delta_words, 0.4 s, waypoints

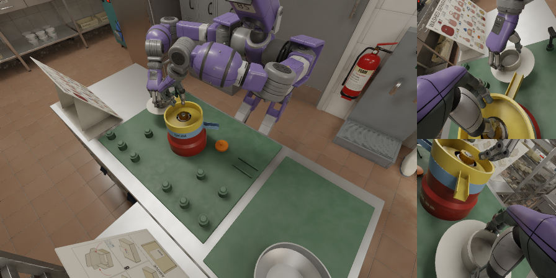R -244 604 751, 0 100 -1, -11 -1 -99, 67, tips 15 6 125, 24 88 126, 6 88 125, -10 42 57. L -137 504 611, 22 97 -5, 94 -22 -27, 26, tips 15 -27 124, 24 -67 125, 7 -67 125, -10 -40 66. Base. Camera 1585, -3 77 64, 100 4 0

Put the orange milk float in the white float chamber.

R left 5 up 60 away 3 close 14t501520499i499489500m500490499r500500500 L right 52 near 18 tipaway 3 ccw 26 tipleft 4t500500501i500501500m500500500r500500500 B500500500
